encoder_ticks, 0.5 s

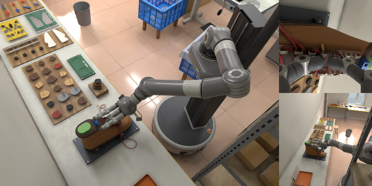R joints -78 75 -69 114 -20 -53 93, 707 283 158, 75 27 -60, 48 39 78, 5, tips 0 -15 157, 30 123 159, 0 13 160, -30 122 160. Torso joints 865. Base. Camera 701 771 1128, -16 -55 -82, -98 21 5
1155,2907,1262,3345,1821,1449,3103,5,0,-15,157,30,123,159,0,13,160,-30,122,160,865,0,0,2048

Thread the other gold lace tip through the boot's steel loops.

1148,2892,1261,3356,1809,1456,3110,11,0,-19,158,30,124,157,0,15,161,-30,126,156,865,0,0,2048
